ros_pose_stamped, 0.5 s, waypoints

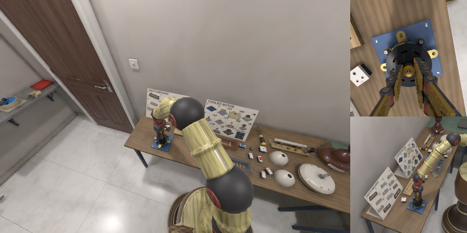R 546 345 110, 0 0 -100, -89 46 0, 21. Base. Camera 56 202 958, 64 4 -77, 7 -100 0
pose: {position: {x: 0.5465, y: 0.3452, z: 0.1103}, orientation: {x: -0.520, y: 0.854, z: -0.001, w: 0.001}}
gripper: {position: 0.0207}
base: {forward: 0.0000, left: 0.0000, turn_left: 0.000}

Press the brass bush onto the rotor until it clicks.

pose: {position: {x: 0.5459, y: 0.3452, z: 0.1099}, orientation: {x: -0.520, y: 0.854, z: -0.001, w: 0.000}}
gripper: {position: 0.0357}
base: {forward: 0.0001, left: -0.0001, turn_left: 0.000}
